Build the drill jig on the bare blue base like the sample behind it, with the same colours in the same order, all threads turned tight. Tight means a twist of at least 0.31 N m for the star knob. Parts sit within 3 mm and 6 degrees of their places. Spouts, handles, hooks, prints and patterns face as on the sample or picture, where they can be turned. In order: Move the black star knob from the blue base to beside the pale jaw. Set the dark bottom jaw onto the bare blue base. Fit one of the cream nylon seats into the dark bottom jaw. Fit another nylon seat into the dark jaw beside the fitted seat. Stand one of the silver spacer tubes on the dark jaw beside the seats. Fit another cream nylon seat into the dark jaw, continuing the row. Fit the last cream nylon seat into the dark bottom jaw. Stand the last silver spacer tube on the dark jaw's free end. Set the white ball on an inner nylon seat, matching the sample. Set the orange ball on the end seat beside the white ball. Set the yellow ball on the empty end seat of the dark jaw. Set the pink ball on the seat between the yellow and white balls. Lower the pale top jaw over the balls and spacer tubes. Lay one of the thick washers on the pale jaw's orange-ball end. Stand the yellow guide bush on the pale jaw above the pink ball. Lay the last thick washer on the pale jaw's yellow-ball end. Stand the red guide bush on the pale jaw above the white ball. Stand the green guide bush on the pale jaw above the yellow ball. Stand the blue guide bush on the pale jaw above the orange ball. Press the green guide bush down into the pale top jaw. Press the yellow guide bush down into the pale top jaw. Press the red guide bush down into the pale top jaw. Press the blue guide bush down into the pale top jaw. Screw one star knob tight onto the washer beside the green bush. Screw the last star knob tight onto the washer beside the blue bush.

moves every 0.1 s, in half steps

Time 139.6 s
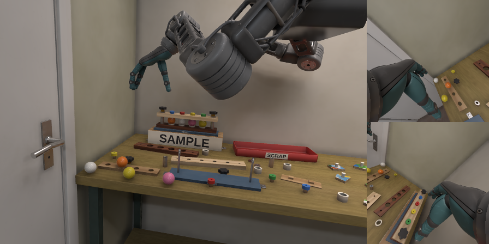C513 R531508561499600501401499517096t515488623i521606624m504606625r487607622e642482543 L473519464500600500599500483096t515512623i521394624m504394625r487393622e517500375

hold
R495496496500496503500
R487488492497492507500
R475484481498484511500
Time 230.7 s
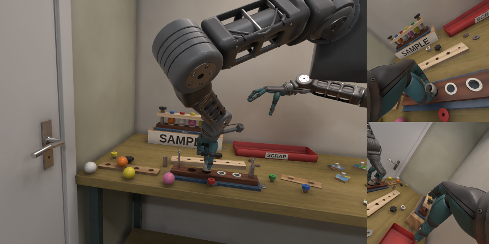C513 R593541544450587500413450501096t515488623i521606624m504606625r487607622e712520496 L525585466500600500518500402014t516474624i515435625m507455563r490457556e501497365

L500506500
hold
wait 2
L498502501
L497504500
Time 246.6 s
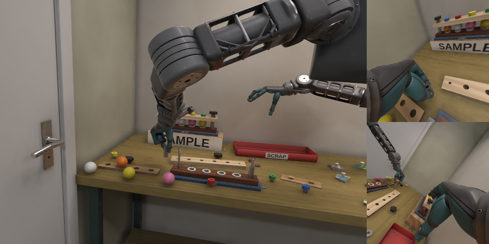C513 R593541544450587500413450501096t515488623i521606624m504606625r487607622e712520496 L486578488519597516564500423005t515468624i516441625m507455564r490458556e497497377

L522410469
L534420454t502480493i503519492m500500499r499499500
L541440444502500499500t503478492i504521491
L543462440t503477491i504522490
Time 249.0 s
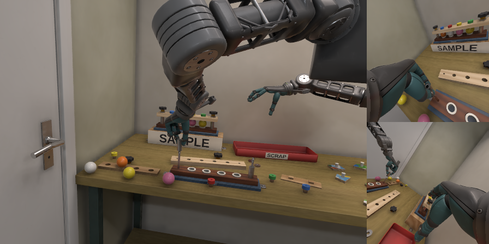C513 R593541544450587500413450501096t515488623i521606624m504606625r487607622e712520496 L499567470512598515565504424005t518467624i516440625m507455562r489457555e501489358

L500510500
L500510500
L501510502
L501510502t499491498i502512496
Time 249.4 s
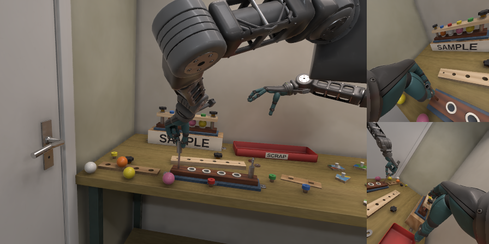C513 R593541544450587500413450501096t515488623i521606624m504606625r487607622e712520496 L499569470512598515565504424005t518467624i516440625m507455562r489457555e501490359

L500510500
L499510498
hold
Lt500489497i501510496
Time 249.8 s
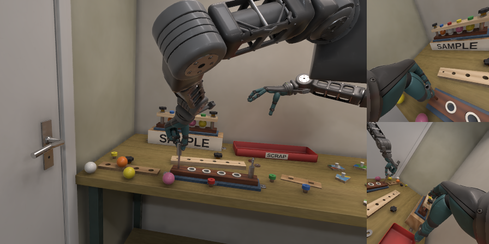C513 R593541544450587500413450501096t515488623i521606624m504606625r487607622e712520496 L499571470512598515565504424005t517468624i516441625m507455562r489457555e501491359

L500500500
hold
hold
L500514500
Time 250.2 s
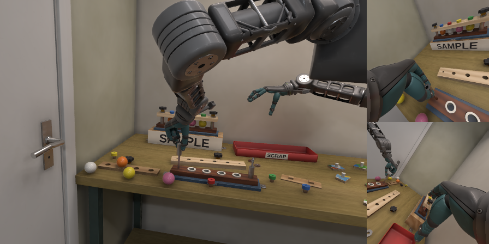C513 R593541544450587500413450501096t515488623i521606624m504606625r487607622e712520496 L499571470512598515565504424005t516468624i516441625m507455562r489457555e501491359

L500528500e498508511
L502538499
L500536500
L502538499
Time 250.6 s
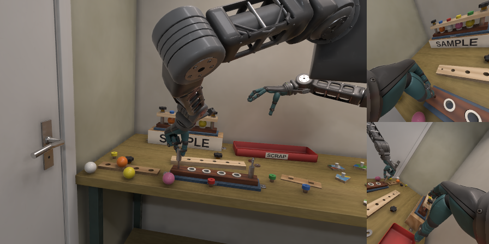C513 R593541544450587500413450501096t515488623i521606624m504606625r487607622e712519496 L499576470512598515565504424005t516468624i516441625m507455562r489457555e501493361

L500538500
L500532500
L500524500t500492498i501508498
L499512498t500497499i500503499
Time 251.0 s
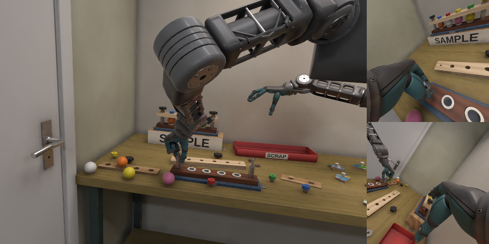C513 R593541544450587500413450501096t515488623i521606624m504606625r487607622e712519496 L499584470512598515565504424005t516468624i516441625m507455562r489457555e502496363

Lt500501500i500499500
Lt500503500i500497500
L500500500t500505500i500495500
Lt499507500i499492500m500501505r500502505
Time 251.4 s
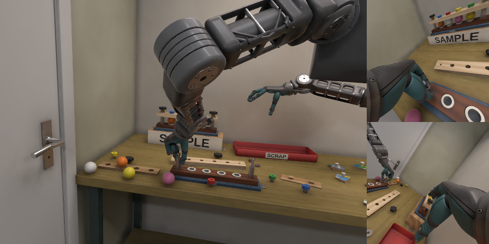C513 R593541544450587500413450501096t515488623i521606624m504606625r487607622e712519496 L499584470512598515565504424010t516471624i516437625m507455562r489457555e502497363

Lt499504500m500501504r501502507
Lm500502508r501502508
Li500499500m500500504r500501506
hold
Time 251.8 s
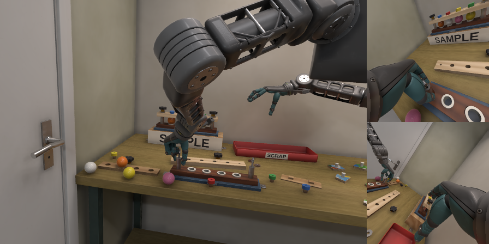C513 R593541544450587500413450501096t515488623i521606624m504606625r487607622e712519496 L499584470512598515565504424017t515475624i515431625m507457570r490460564e502497363

L500496500m499500502r500500502
L500478500m499501503
L497458500498500501500
L488442501497500502500m500500502
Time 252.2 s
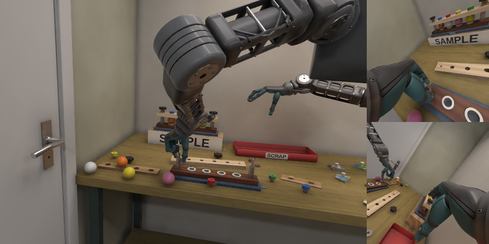C513 R593541544450587500413450501096t515488623i521606624m504606625r487607622e712519496 L499580470512598515565504424016t515475624i515431625m506458572r490460566e502495362

L476438500495500506500t500506500i500494500
L446450499491500511500t500513500i500488500m500499501
L417470497484500516500m500499501
L397486497481500518500e483482522
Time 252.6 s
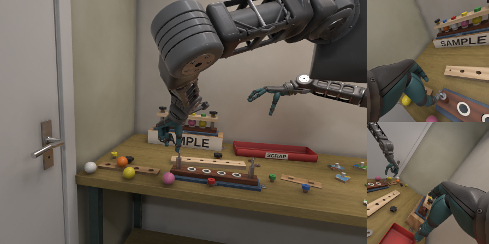C513 R593541543450587500413450501096t515488623i521606624m504606625r487607622e712519496 L489571469505599509565503424032t515486625i515420625m506457574r490460566e500490361

L393492497482500520500e482484527
L392496496481500521500
L391500494481500521500
L390502497481500521500
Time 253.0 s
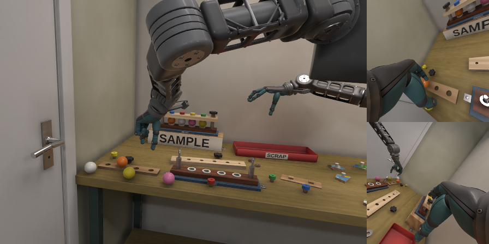C513 R593541543450587500413450501096t515488623i521606624m504606625r487607622e712520496 L467570468492600496564502423036t515488624i515419625m506457574r490460566e497488367

L390504497481500521500
L393504497481500521500
L392508496482500520500
L392512496483500522500
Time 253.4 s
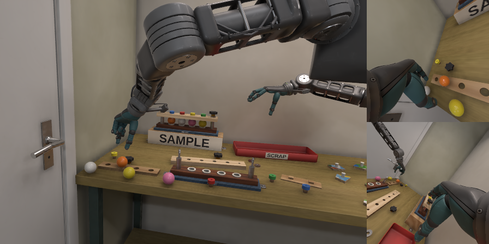C513 R593541544450587500413450501096t515488623i521606624m504606625r487607622e712520496 L445570467479596483564501423036t515488624i515419625m506457574r490460566e494489375

L394516496483500522500e490508556
L404520496482500520500
L416524498485500518500
L440534498488500514500
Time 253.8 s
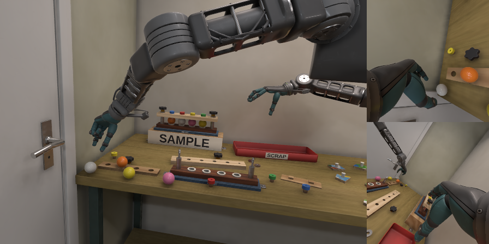C513 R593541544450587500413450501096t515488623i521606624m504606625r487607622e712519496 L425574466467590472564500423036t515488624i515419625m506457574r490460566e493491386

L463540499491500511500
L483538500493500507500
L493528500496500505500
L500518500
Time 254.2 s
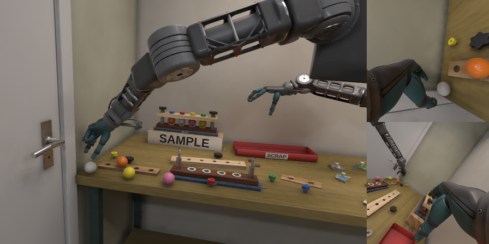C513 R593541544450587500413450501096t515488623i521606624m504606625r487607622e712519496 L420581465462587467565499424036t515488624i515419625m506457574r490460566e494495393

L500510500
L500504500
hold
hold
hold
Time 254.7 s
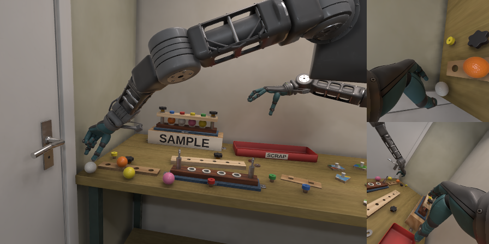C513 R593541544450587500413450501096t515488623i521606624m504606625r487607622e712519496 L420582465462586467565500424036t515488624i515419625m506457574r490460566e494496393

L502516499
L503532498502500499500
L506544498
L503540500t500494500i500505500
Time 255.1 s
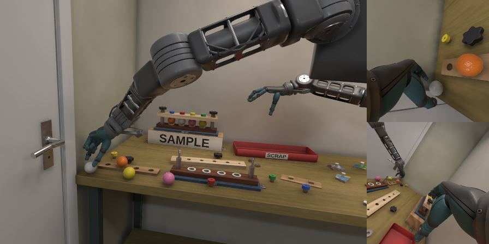C513 R593541544450587500413450501096t515488623i521606624m504606625r487607622e712519496 L421588465462587468565500424036t515488624i515419625m506457574r490460566e495499395

L501532502
L501524502i500505500
L500514500t500496500i500505500
Lt500496500i500505500
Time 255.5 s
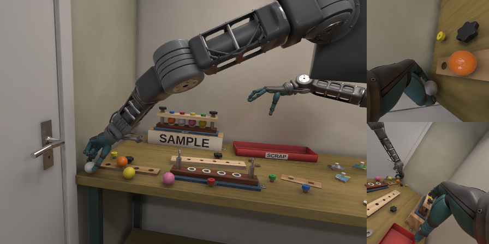C513 R593541544450587500413450501096t515488623i521606624m504606625r487607622e712519496 L420593465462587468565500424026t516482624i515426625m506457574r490460566e497502398

Li500505500
L500502500t499500500i500505500
Lt500495499i501506499
Lt500487498i501511498m500500497r500500497
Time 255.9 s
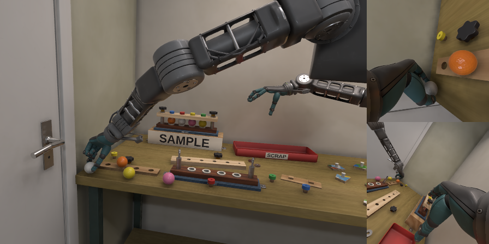C513 R593541544450587500413450501096t515488623i521606624m504606625r487607622e712519496 L420593465462587468565500424023t515481624i515429625m506457574r490460566e497502398

Lt502481496i502515496
Lm500500497r500500497
Lt502481496i502517496m500500497r500500497
Lt502482496m500500497
Lm500500497r500500497
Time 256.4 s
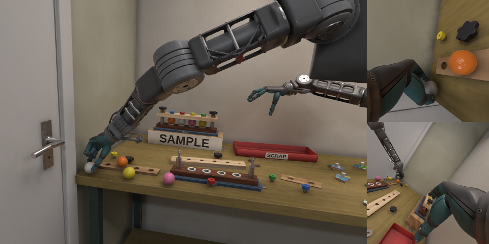C513 R593541544450587500413450501096t515488623i521606624m504606625r487607622e712519496 L420593465462587468565500424022t515479624i515429625m506456569r490460561e497502398

L502488499500502500500
L502466499502504499500m500500497r500499497e487474478
L509438499504506495500
L523416498503508490500m500500497r500499498
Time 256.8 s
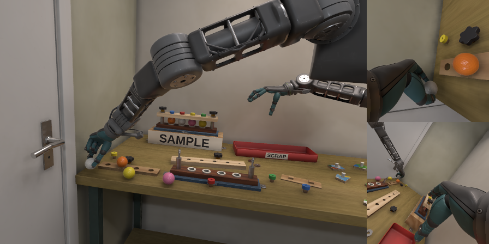C513 R593541544450587500413450501096t515488623i521606624m504606625r487607622e712520496 L421587465462588470563500422022t515479624i515428625m506456566r490459558e495498394

L549410497505510487500
L574416497505512487500m500499498r500499499
L594432497507512485500
L605446499507514485500
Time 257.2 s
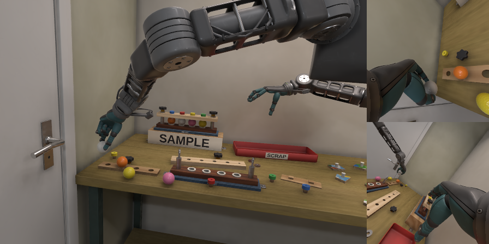C513 R593541543450587500413450501096t515488623i521606624m504606625r487607622e712520496 L432572465467591475557498418022t515479624i515428625m506456563r490458557e493488379

L612462499507514485500e507470444
L614472498505514487500
L616480499507512485500
L619486499506512484500
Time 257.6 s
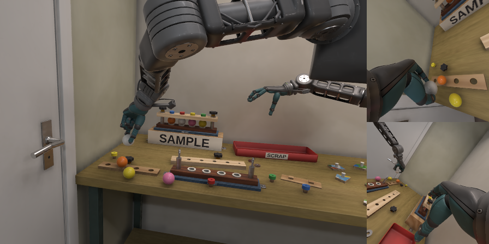C513 R593541544450587500413450501096t515488623i521606624m504606625r487607622e712520496 L457564465474595483548498412022t515479624i515428625m506455563r490458556e495484368

L619492499506514484500
L618494500505514487500
L616498499505514487500
L619500499507512485500
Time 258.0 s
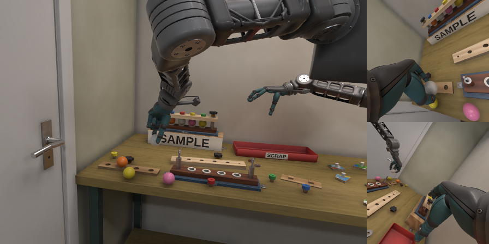C513 R593541544450587500413450501096t515488623i521606624m504606625r487607622e712520496 L481563465481598489539497408022t515479624i515428625m506455563r490458556e498483362

L616504499507514485500
L616510499507514485500e505506494
L615518500507514485500e503510500
L612524499507512485500
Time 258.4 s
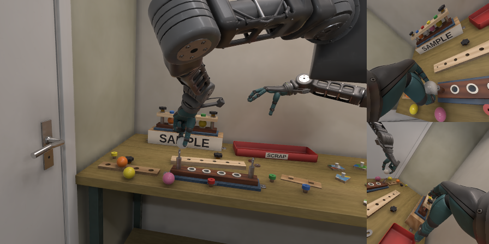C513 R593541544450587500413450501096t515488623i521606624m504606625r487607622e712520496 L504565465490599495530498405022t515479624i515428625m506455563r490458556e499485360

L604536498505512487500
L589548498506512488500
L566556500505512489500
L540560498503510490500
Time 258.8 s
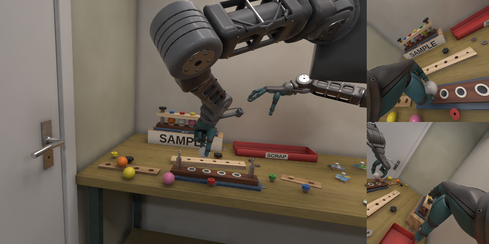C513 R593541544450587500413450501096t515488623i521606624m504606625r487607622e712520496 L523574465498600499522500402022t515479624i515428625m506455563r490458556e500491362

L519552499503506493500
L506540498
L502524499502502499500
L498512501
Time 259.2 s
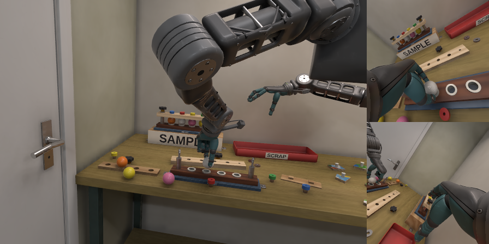C513 R593541544450587500413450501096t515488623i521606624m504606625r487607622e712520496 L525582465501600501519501402022t515479624i515428625m506455563r490458556e501495363

L498506501
hold
hold
hold
L496506501
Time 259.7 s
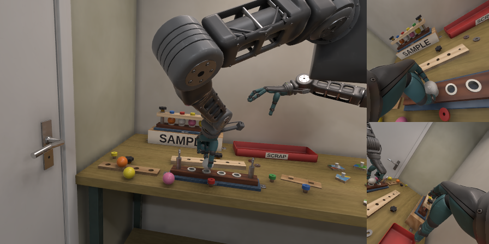C513 R593541544450587500413450501096t515488623i521606624m504606625r487607622e712520496 L525583465501600501518501402022t515479624i515428625m506455563r490458556e501496364

L492512503
L494514502t503482496r500499499
L498510501t502487497i501513497
Lt500495499i500505499r499500500
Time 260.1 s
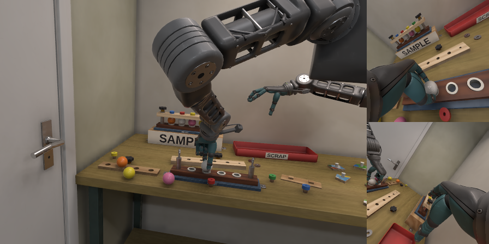C513 R593541544450587500413450501096t515488623i521606624m504606625r487607622e712520496 L524585466501600501518501402022t516479624i515428625m506455563r490457556e501496364

Lt499501500i500499500r500501501
Lt499503500i501497500
Lt500505500i501495500
Lt499507500i500492500m500501505r500501504
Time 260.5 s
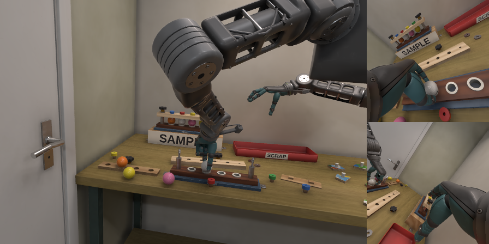C513 R593541544450587500413450501096t515488623i521606624m504606625r487607622e712520496 L524586466501600501518501402027t516482624i515425625m506455563r490458557e501497364

Lt500505500i500494500m500500506r500501505
Lt500502500i500497500m500500506r500501505
Lm500500506r500501505
Lm500501505r500501504
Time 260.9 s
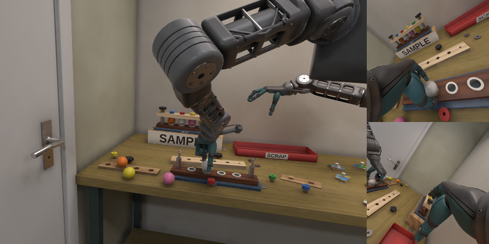C513 R593541544450587500413450501096t515488623i521606624m504606625r487607622e712520496 L524586466501600501518501402034t515487624i515419625m506456570r490459563e501497364

L500496500r500500503
L498478501500498500500
L494458502500496500500r500500501
L467448506500490500500e490466490
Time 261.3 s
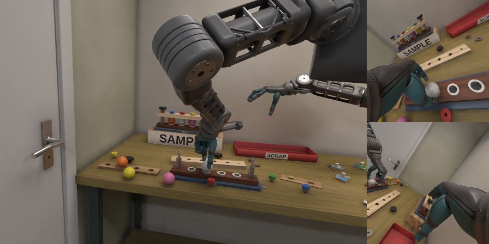C513 R593541544450587500413450501096t515488623i521606624m504606625r487607622e712520496 L524583466501600501519501402034t515487624i515419625m506457574r490460566e501495363

L435450509500482500500
L407462514500476500500
L394476516498474501500
L387488516497474500500m500500501
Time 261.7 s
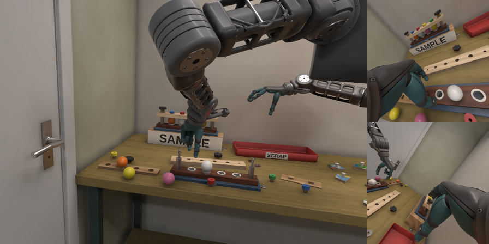C513 R593541543450587500413450501096t515488623i521606624m504606625r487607622e712520496 L508574468501600501533500406034t515487624i515419625m506457574r490460566e499489362

L383492519498472501500
L384496516500472500500
L385498518500472500500e488496525
L385500518500474500500e488498531
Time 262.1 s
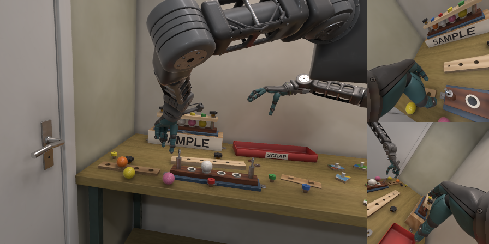C513 R593541543450587500413450501096t515488623i521606624m504606625r487607622e712520496 L485572471501600500551500414034t515487624i515419625m506457575r490460566e497488366

L385500518500474503500e487500536
L386502515500472503500e488504538
L387504516500472503500
L394508516498476501500
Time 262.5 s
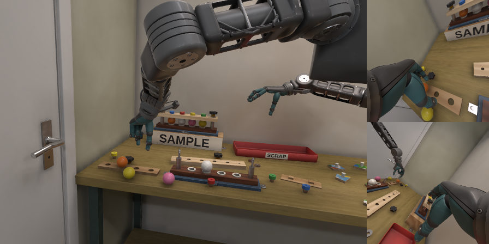C513 R593541543450587500413450501096t515488623i521606624m504606625r487607622e712520496 L462573474501600500566500425034t515487624i515419625m506457575r490460566e495488373

L406512515498478501500
L426520510500480500500
L447526508501484502500
L471528504
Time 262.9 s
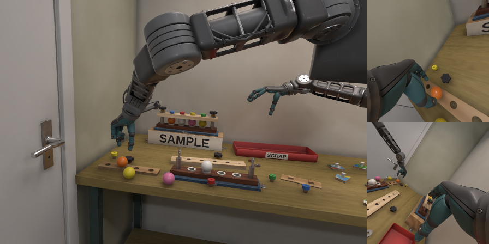C513 R593541544450587500413450501096t515488623i521606624m504606625r487607622e712520496 L448575477501600500575499434034t515487624i515419625m506457575r490460566e494491382

L488526501500496503500
L498518501
L500510500
L500504500500500500500
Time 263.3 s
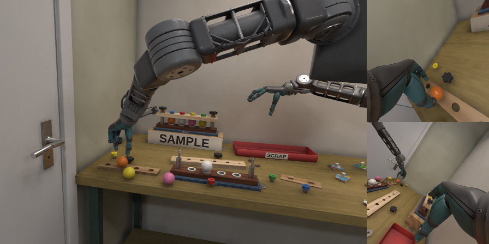C513 R593541544450587500413450501096t515488623i521606624m504606625r487607622e712520496 L445580477500600500577500436034t515487624i515419625m506457575r490460566e494494384

hold
hold
hold
hold
L503514500
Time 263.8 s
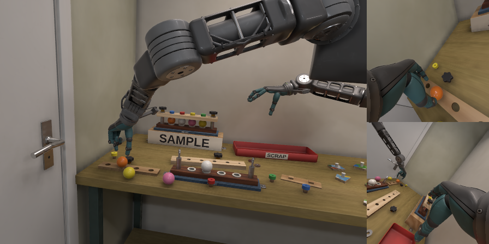C513 R593541544450587500413450501096t515488623i521606624m504606625r487607622e712520496 L445580477500600500577500436034t515487624i515419625m506457575r490460566e494494384

L504530499
L506542498
L503538498500502500500t500495500i500505500e503512515
L502532499
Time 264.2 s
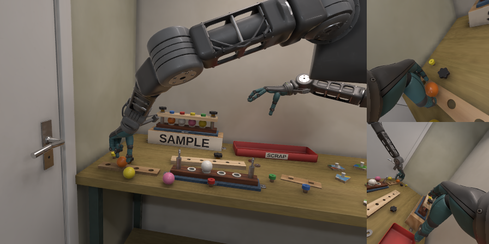C513 R593541544450587500413450501096t515488623i521606624m504606625r487607622e712520496 L446588477500600500576499435030t515485624i515422625m506457575r490460566e495497386

L498522501t500495500i500505500
L500514500t500496500i500505500
Lt500496500i500505500
Li499500500
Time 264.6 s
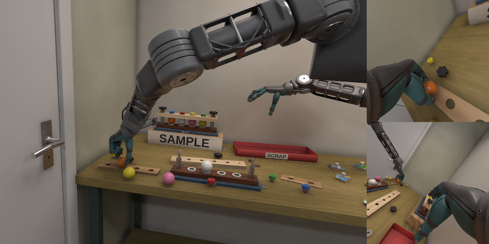C513 R593541544450587500413450501096t515488623i521606624m504606625r487607622e712519496 L446590477500600500576500435024t515480624i515426626m506457575r490460566e495498388

L500502500t499500500
Lt500495499i501507499m500500499r500500499
Lt501489498i502514498m500500497r500500497
Lt501483496i502519496
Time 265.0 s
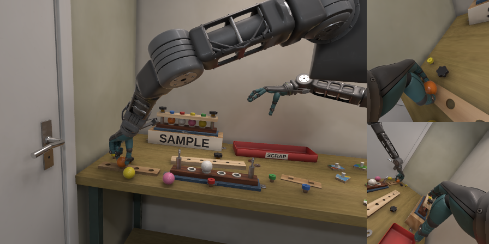C513 R593541544450587500413450501096t515488623i521606624m504606625r487607622e712519496 L446590477500600500576500435022t515479624i516427625m506457572r490460564e495498388

Li502517496m500500497r500500497
Lt501483496i502517496m500500497r500500497
Lm500500497
L500496500m500500497r500500497
